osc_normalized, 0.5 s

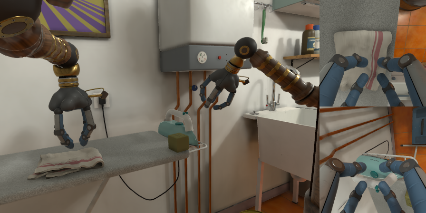R 495 -41 1048, 59 11 -80, -47 85 -23, 45, tips 0 -32 179, 32 0 179, 0 32 178, -32 0 179. L 474 554 976, -2 -3 -100, -71 -70 3, 35, tips 0 27 179, 27 0 179, 0 -27 178, -27 0 179. Camera -236 591 1181, 88 -44 -15, -45 -89 -4

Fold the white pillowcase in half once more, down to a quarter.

[0.002, 0.000, -0.001, 0.000, 0.000, 0.000, 0.54, 0.000, 0.000, 0.000, 0.000, 0.000, 0.000, 0.000, 0.000, 0.000, 0.000, 0.000, 0.000, -0.027, -0.047, -0.009, 0.043, -0.023, -0.018, 0.64, 0.000, 0.000, 0.000, 0.000, 0.000, 0.000, 0.000, 0.000, 0.000, 0.000, 0.000, 0.000]
